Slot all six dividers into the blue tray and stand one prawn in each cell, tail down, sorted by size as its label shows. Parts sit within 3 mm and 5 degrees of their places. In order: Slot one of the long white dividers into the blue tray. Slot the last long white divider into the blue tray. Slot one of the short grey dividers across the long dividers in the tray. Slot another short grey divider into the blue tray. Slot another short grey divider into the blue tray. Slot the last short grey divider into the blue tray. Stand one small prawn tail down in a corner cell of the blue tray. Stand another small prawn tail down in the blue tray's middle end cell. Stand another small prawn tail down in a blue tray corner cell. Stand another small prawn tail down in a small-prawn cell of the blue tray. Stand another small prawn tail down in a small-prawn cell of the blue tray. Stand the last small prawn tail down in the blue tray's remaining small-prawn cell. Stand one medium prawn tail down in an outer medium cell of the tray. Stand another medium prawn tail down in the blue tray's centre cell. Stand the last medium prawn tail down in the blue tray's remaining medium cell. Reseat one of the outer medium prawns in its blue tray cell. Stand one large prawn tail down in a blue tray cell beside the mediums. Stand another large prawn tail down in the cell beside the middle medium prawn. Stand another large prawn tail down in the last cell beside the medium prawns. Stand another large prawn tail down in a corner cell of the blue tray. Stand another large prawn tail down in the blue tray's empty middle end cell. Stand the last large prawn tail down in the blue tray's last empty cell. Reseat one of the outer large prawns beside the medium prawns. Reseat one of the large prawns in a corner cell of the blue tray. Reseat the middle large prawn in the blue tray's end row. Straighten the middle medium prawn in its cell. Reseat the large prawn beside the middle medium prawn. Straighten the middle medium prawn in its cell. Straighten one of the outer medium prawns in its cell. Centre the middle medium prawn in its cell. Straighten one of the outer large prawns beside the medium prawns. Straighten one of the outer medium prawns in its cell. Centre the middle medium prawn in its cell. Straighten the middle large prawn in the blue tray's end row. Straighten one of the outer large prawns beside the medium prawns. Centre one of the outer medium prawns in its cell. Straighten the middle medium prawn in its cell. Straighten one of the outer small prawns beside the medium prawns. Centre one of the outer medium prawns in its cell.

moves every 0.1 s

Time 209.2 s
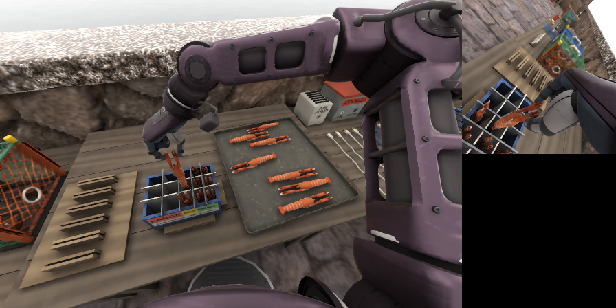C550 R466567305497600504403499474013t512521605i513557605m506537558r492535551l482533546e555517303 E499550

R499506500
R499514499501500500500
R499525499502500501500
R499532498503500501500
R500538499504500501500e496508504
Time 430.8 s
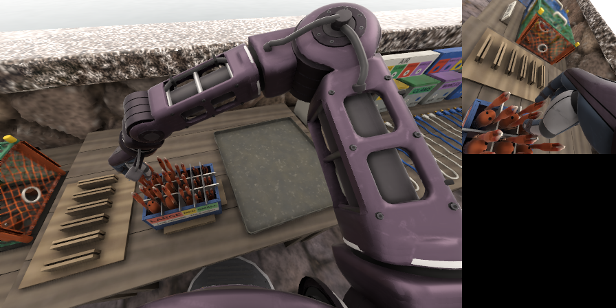C550 R444580300501600501401501512017t513518604i512559605m506537554r491535548l482535544e531519305 E499550

R500464502e509493498
R499458500e506486494
R499457498e505486493
R500461499e504487493
R500471499e502491495
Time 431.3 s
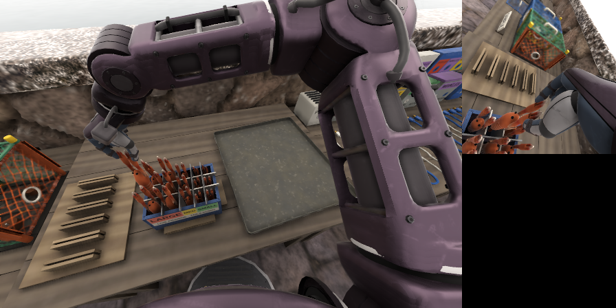C550 R444561301501600500401501512017t513518604i512559605m506537554r491535548l482535544e534514303 E499550

R499482500e501494497
hold
hold
hold
hold
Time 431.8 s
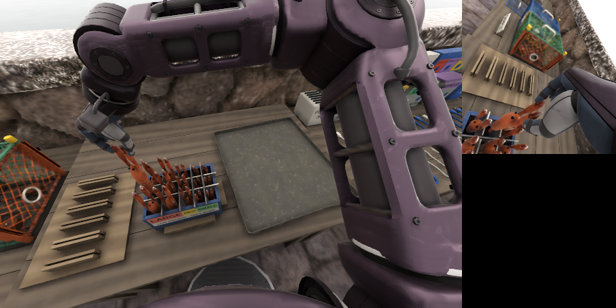C550 R444559301501600500401501513017t513518604i512559605m506537554r491535548l482535544e534513302 E499550

hold
R500506499
R500514499
R500525500
R500533500500500501500
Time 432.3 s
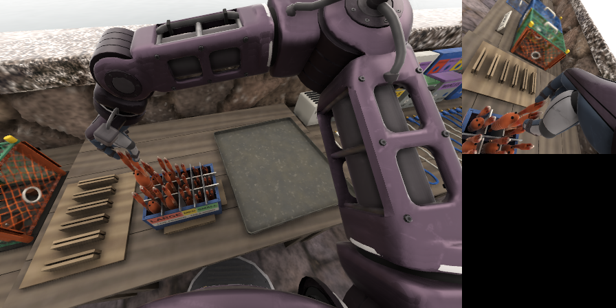C550 R444565301501600500401501512017t513518604i512559605m506537554r491535548l482535544e534514303 E499550

R500539500e497512506
R500540500e496512505
R500537500e495512505
R500533500e495513505
R500524500e496509504
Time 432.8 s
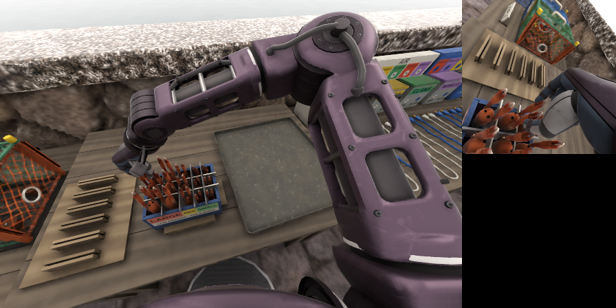C550 R445584301500600500401500512017t513518604i512559605m506537554r491535548l482535544e532521306 E499550

R499514499
R499506499
hold
hold
hold
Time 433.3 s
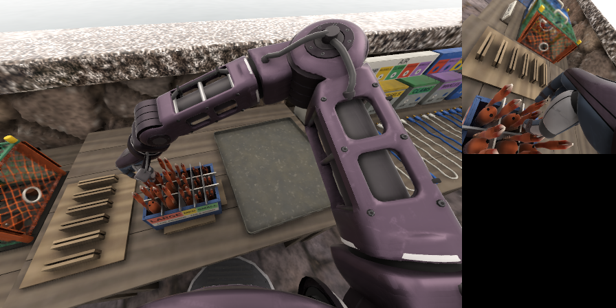C550 R444586301500600500401500512017t513518604i512559605m506537554r491535548l482535544e531522307 E499550

R500498500
R500495499
hold
hold
R499502498
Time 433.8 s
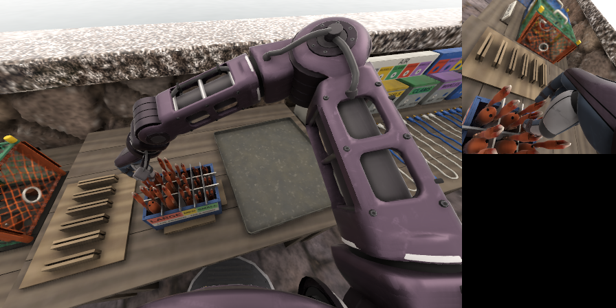C550 R444585301500600500401500512017t513518604i512559605m506537554r491535548l482535544e532522307 E499550

R499504498
R499504499
hold
R500501499
R500501499
hold
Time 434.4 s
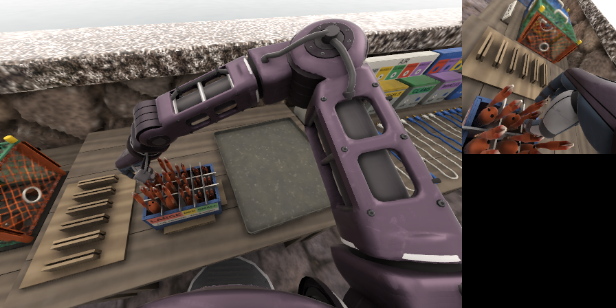C550 R444586301500600500401500512017t513518604i512559605m506537554r491535548l482535544e531522307 E499550

R500499500
R500497499
R499496499
hold
R499500499
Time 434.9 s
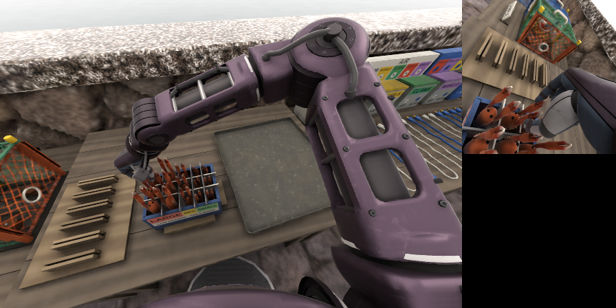C550 R444585301500600500401500512017t513518604i512559605m506537554r491535548l482535544e531522307 E499550

R500503499
R500505499
hold
hold
hold
R500501502
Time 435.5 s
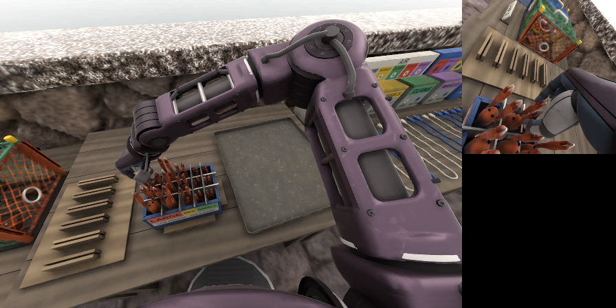C550 R444586301500600500401500512017t513518604i512559605m506537554r491535548l482535544e531522307 E499550

R500502505t500506499i501494499
R500501505t500502500i500498500
Rt500499500i500501500
Rt500497500i500503500
Rt500495500i500505500
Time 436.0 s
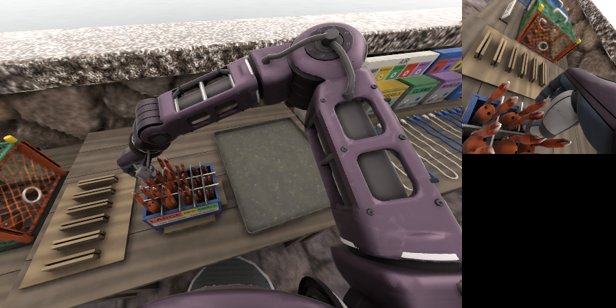C550 R444586303500600500401500512020t513516605i512561605m506537554r491535548l482535544e532523307 E499550

Rt500494500i500506500m500500504r500500503l500499503
Rt500497500i500504500m500500505
Rm499500505
R500499499m499500504r500500502l500500501
R500492499l500500501
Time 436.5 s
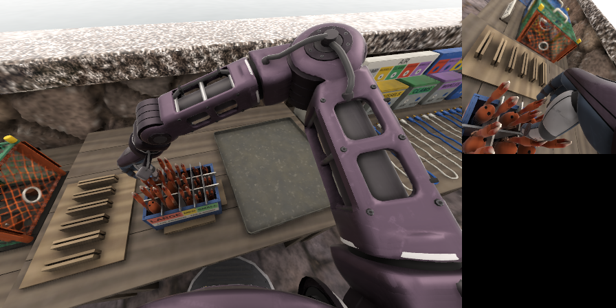C550 R444586302500600500401500512027t513512605i512566605m505537560r491535551l482534547e532523307 E499550

R500483500m500500502r500500502l500500501
R499473501l500500501
R500468502r500500502l501500501e505487494
R500470504l501500501e505488495
R500477506
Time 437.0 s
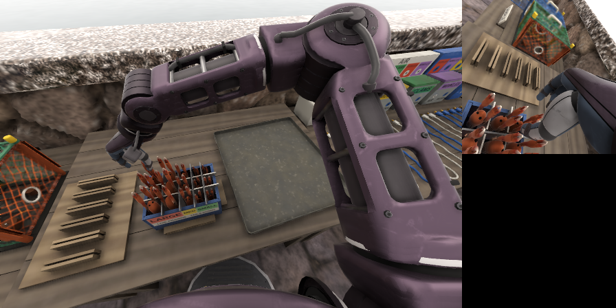C550 R445574304500600500401500513027t513512605i512566605m505537562r491535554l482534548e534518305 E499550

R500487505r500500501l500500501
hold
Rr500499501
hold
hold
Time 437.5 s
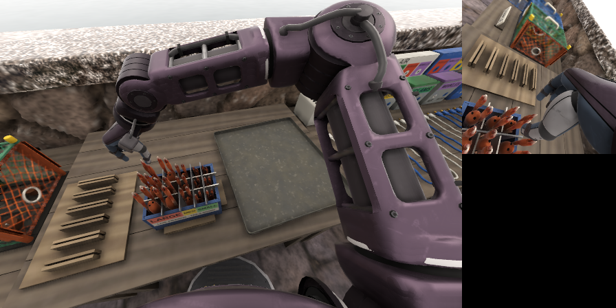C550 R445571305500600500401500512027t513512605i512566605m505537562r491534555l482534549e534518305 E499550

hold
R500494502
R500488506
R501484509
R501485508
R500490505
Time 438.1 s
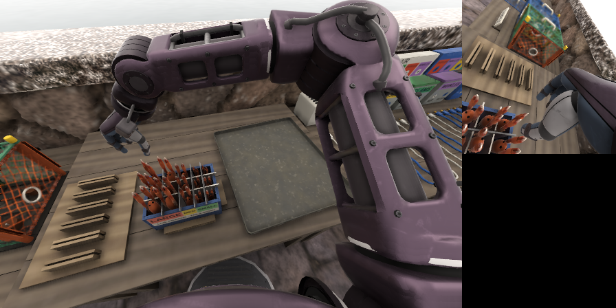C550 R445566308500600500401500513027t513512605i512566605m505537562r491534555l482534549e535518305 E499550

hold
R499499499
hold
hold
R500505496500499500500
R499511493500497500500
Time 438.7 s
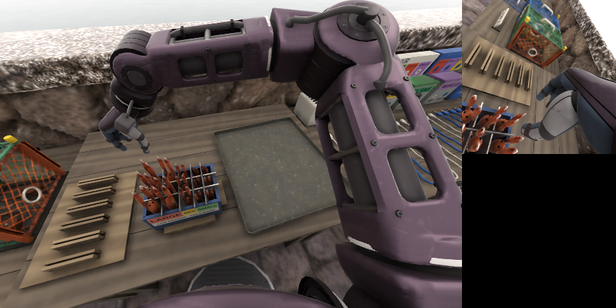C550 R445566308500600500401500512027t513512605i512566605m505537562r491534555l482534549e535518305 E499550

R498519487500495500500
R498524483500494500500
R498523484500494499500e496506502
R499517489500496499500
R499508494500498500500
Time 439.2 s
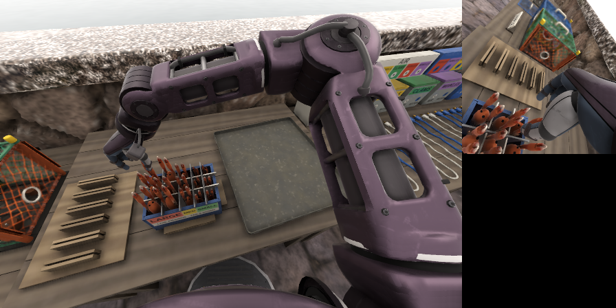C550 R445575302501600500400501503027t513512605i512566605m505537562r491534555l482534549e534521306 E499550

hold
hold
R499506499
R499512499
R499517499
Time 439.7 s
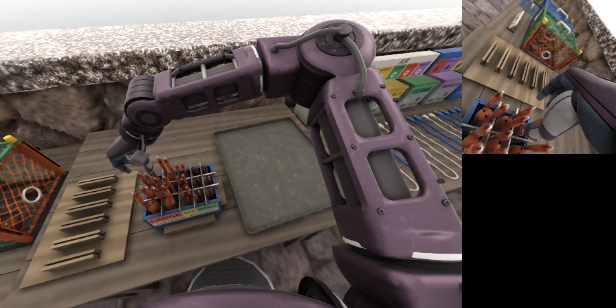C550 R444579302500600500400500503027t513512605i512566605m505537562r491534555l482534549e533522307 E499550

R500518500
R500518499
R500516499
hold
R499503499
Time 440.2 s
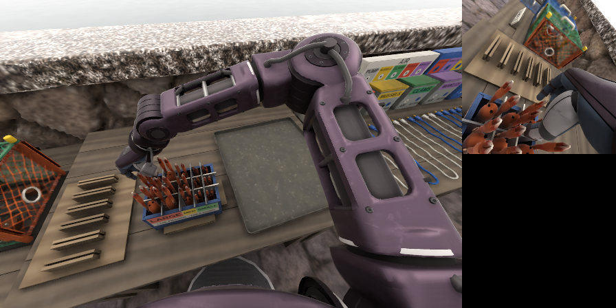C550 R444586302500600500400500503027t513512605i512566605m505537562r491534555l482534549e532526308 E499550

R499500499
Rt500505500i500495500l501499501
hold
Rt500505500i500495500
Rt500504500i500495500
Rt500504500i500495500
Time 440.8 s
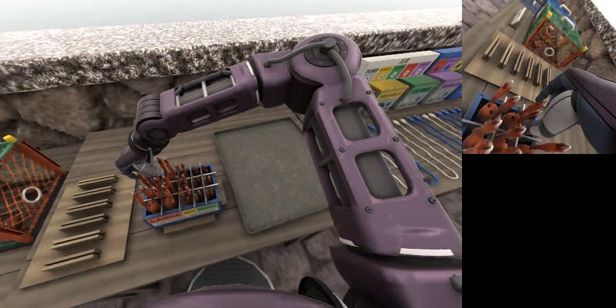C550 R444586302500600500400500503019t513517605i512561606m505537562r492534556l482533550e532526308 E499550

Rt500501500i500499500
Rt500505499i501495499m500500499r500500499l500500499
Rt500508498i501492498m500500497r500500497l500500498
hold
Rt501508498i501492498m500500497l501500498
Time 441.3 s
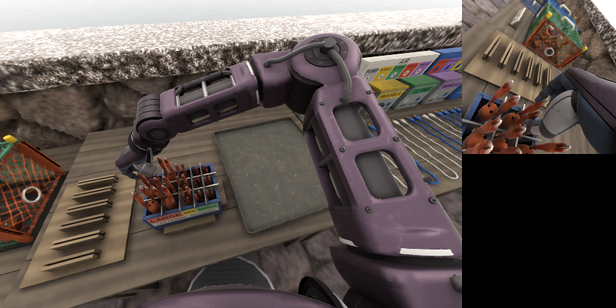C550 R444586302500600500400500503017t512518604i513559605m505537559r492533553l482533548e532526308 E499550

Rm500500497r500500498l501500498
Rr500500498
Rt501508499m500500497r500500498l500500498
R500499499
R499496498r500501498l500501498
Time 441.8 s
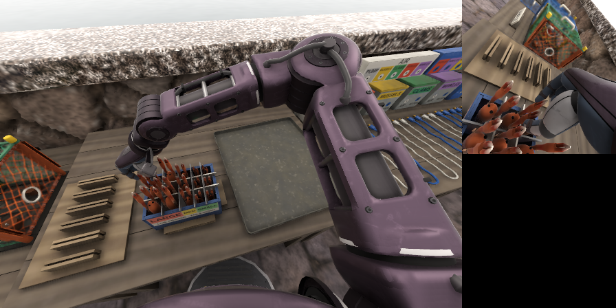C550 R445586302500600500400500503017t513518604i513559605m505537555r492533551l482533546e532526308 E499550

R499490497500499500500
R498481497500495500500
R499473497500490500500e503496499
R499465498500486500500
R500461499500483500500m500501499r500501499l500501499
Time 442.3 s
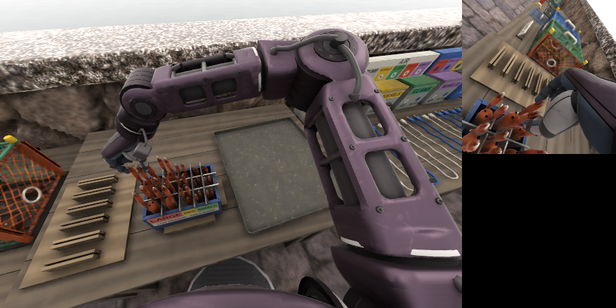C550 R444574301500600500401500489017t513518604i513559605m505537555r492534549l482534544e533525308 E499550

R500460499500482500500
R500462499500482500500
R499470499500486500500
R499480499500490500500
R499489499
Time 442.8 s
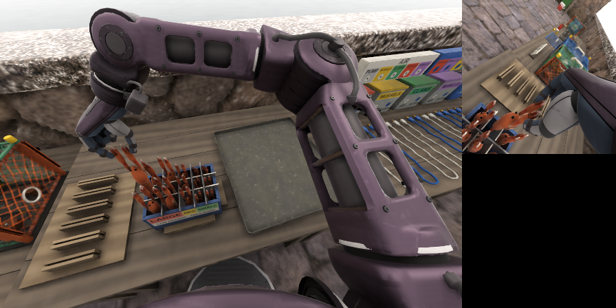C550 R444559301500600500406500465018t513518604i513559605m505538554r492535548l482535544e531526308 E499550

hold
hold
hold
hold
hold
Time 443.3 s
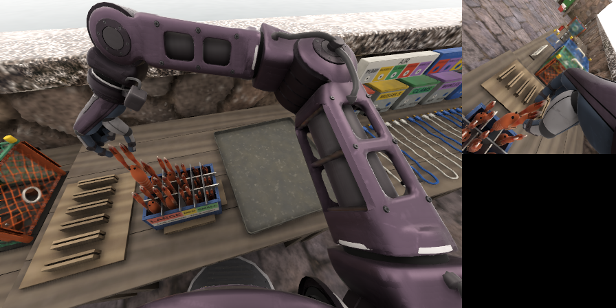C550 R444559301500600500406500465018t513518604i513559605m505538554r492535548l482535544e530526308 E499550

R499506499500500499500
R499514499
R499525500499500499500e501509503
R500534501
R500539501498500500500
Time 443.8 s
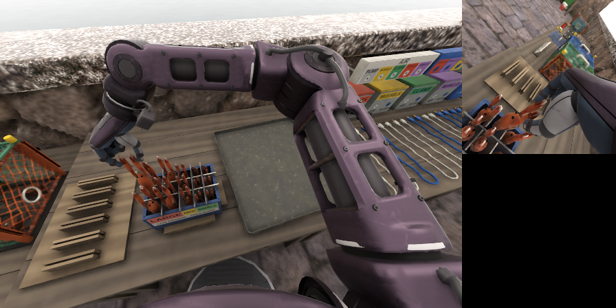C550 R444569301501600499406501465018t513518604i513559605m505538554r492535548l482535544e530529309 E499550

R499540500
R499537500499500499500
R499533500499500499500
R499523500
R500515499t502509499i500493499e500505501
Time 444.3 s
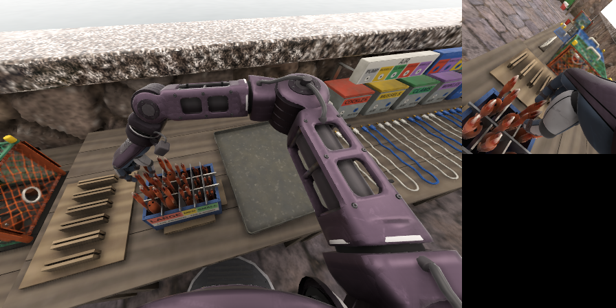C550 R444585302502600497406500465018t513518604i513559605m505538554r492535548l482535544e530540311 E499550

R500506499
hold
hold
R499501500
Rt501505499i501494499
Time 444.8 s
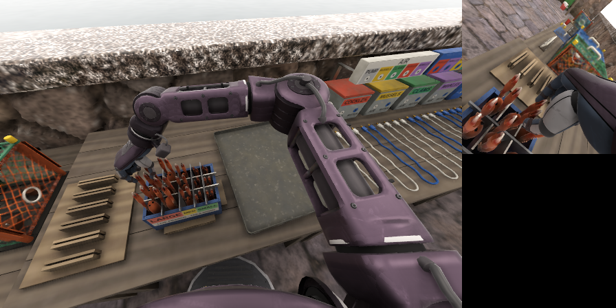C550 R444586302501600497406500465017t514519605i512560605m505538554r492535548l482535544e530540312 E499550

R499501500t500502500i500498500
Rt500499500i500501500
Rt500497500i500503500
Rt500495500i500505500
Rt499494500i500506500m500499504r500500502l500500502
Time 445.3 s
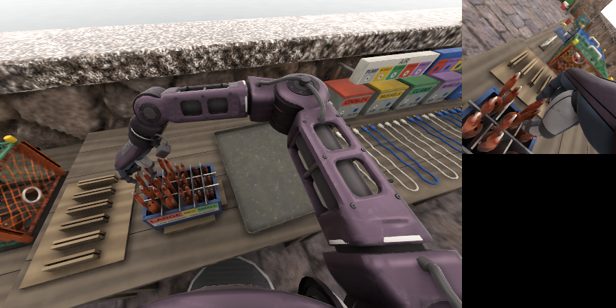C550 R444587302502600497406500465024t513515605i512564605m505538554r492535549l482535544e530540311 E499550

R500499499t499496500i500503500m500499506r500500503l500499503
Rm500499506r500499503l500499502
R500498499m500500504r500500502l501498503
R499492499r500500502
R499483500i501500500l500499502
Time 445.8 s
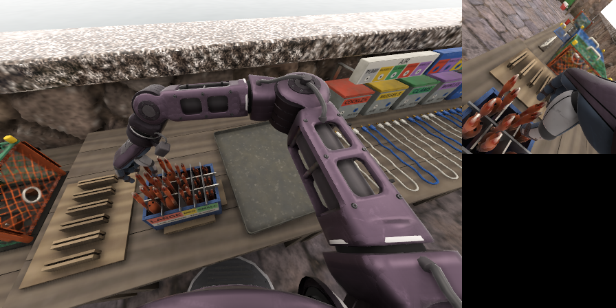C550 R444585302501600497406500465027t513512605i512567605m505537561r492535553l482532548e530539311 E499550

R499473501m500500501r500500502
R499467502l500500501
R498470503r500500502
R497477505l500500501
R497487504r500499501
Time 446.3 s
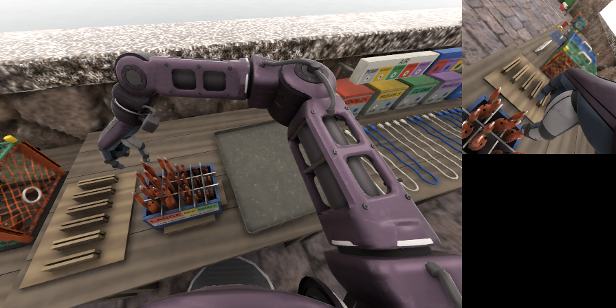C550 R443572304502600497406500465027t513512605i513566605m505537562r492534555l482532549e529534310 E499550

hold
hold
hold
R500505498499503500500
R501511498498507500500e506497500
R501519498497511499500e507500501
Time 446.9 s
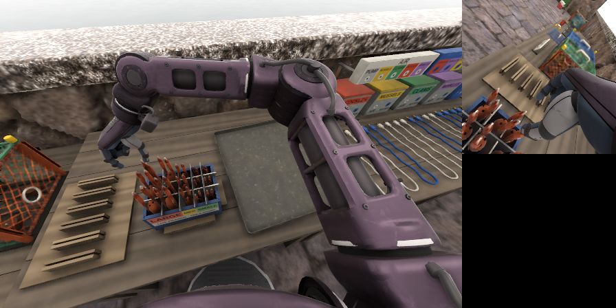C550 R443573304501600495405500469027t513512605i513566605m505537562r492534555l482532550e530533310 E499550

R501522497498512499500e506501501
R500524498498508499500e504507502
R500522499
R500519499500501500500
R500515499
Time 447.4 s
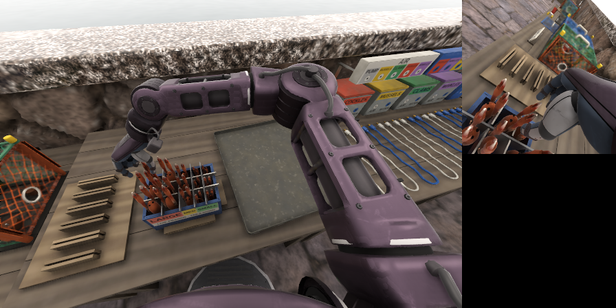C550 R443584303502600492402500480027t513512605i513566605m505537562r492534555l482532550e531536311 E499550

R500510499
hold
hold
Rt500505500i500495500
hold
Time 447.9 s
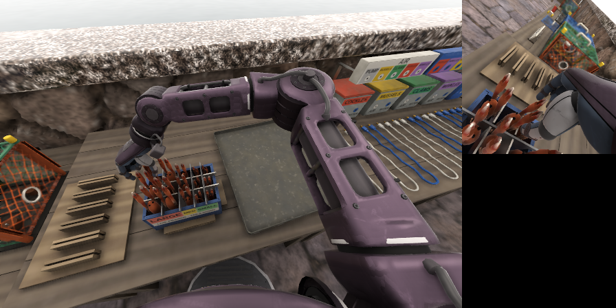C550 R443586303502600493402500480026t513513605i513565605m505537562r492534555l482532550e531537311 E499550

Rt500505500i500495500
Rt500505500i500495500
Rt500505500i500495500
Rt500501500i500499500
Rt500505499i500495499m500500499r500500499
Rt501508498i501492498m500500497r500500497l501501498
hold
Rt500509498i501491498m500500497r500500497l501500498
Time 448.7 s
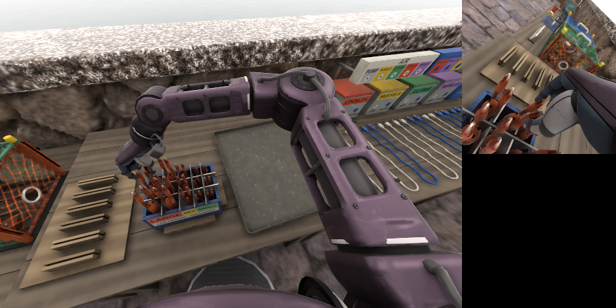C550 R443586303502600493402500480017t513519605i513559605m505537559r492534553l482533548e531537311 E499550

Rm500500497l500500498
Rr500500498
Rm500500497r500500498l500500498
hold
R500498498501500500500
R501495495503500501500m500501499r499501499l500501499
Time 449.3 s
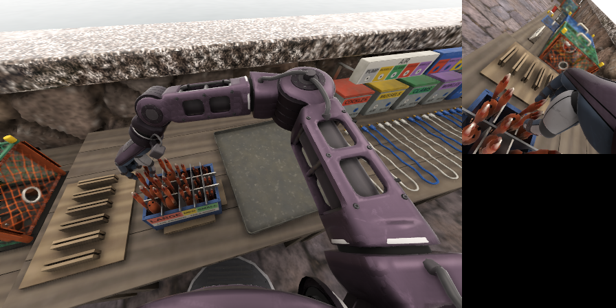C550 R443586303502600493402500480017t512519605i513559605m505537555r492533550l482533545e531537311 E499550

R502488492505498501500
R502481491506496501500
R501472493504491501500
R500464496502485501500r500501499l500501499
R500459498500481500500e492493497
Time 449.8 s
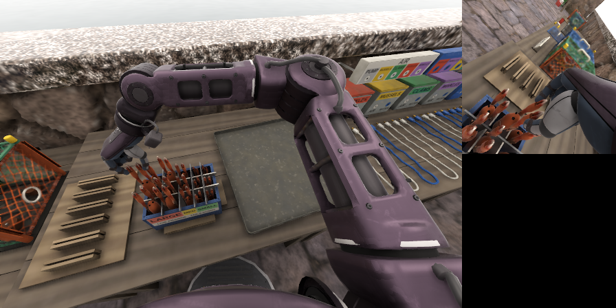C550 R444573301500600500406500466017t512519604i513559605m505538554r491535549l482535544e532533310 E499550

R500457499500480500500e488485494
R499461499500482500500e488480492
R499470498500487500500e489481492
R499483498500492500500e493486494
hold
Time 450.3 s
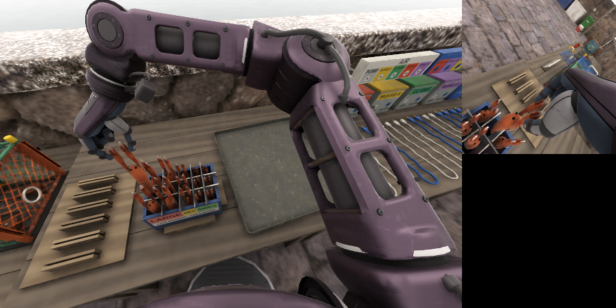C550 R444559301500600500417500445017t512519604i513559605m505538554r491535548l482535544e527525307 E499550

R500498500
hold
hold
R499506499500500499500
R499514499499500499500
